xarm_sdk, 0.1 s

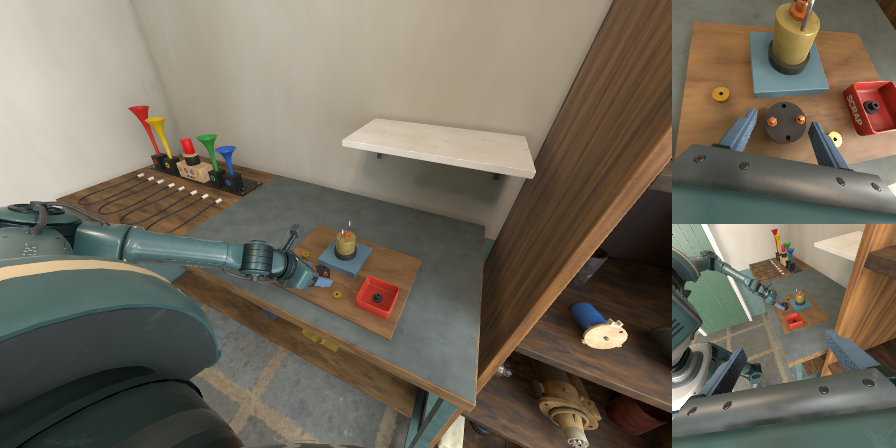R 384 -227 356, 13 89 -43, 99 -11 7, 110. L 456 342 38, 68 -17 -71, -24 -97 1, 72. Base. Head 34 36. Camera 102 48 536, 67 45 -59, 55 -83 0
right.set_servo_cartesian([383.5, -226.6, 356.4, 171.2, -64.2, 91.4])
right.set_gripper_position(850)
left.set_servo_cartesian([455.7, 342.3, 38.1, 179.3, -44.5, -13.3])
left.set_gripper_position(558)
base.move(0.0, 0.0, 0.0)
head.move(33.6, 36.2)

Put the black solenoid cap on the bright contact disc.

left.set_servo_cartesian([462.4, 340.4, 29.3, 179.5, -44.6, -13.3])
base.move(-0.1, 0.0, 0.0)
